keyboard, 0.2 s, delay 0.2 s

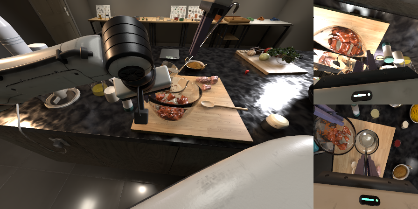R 144 158 433, -18 98 0, 7 1 100, 12. L -26 274 288, 5 84 54, -97 17 -18, 14. Base. Head -22 47. Camera 402, 0 73 68, 100 0 0

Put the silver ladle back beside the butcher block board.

R> d1 r2 s40 j3 x12 L> x14
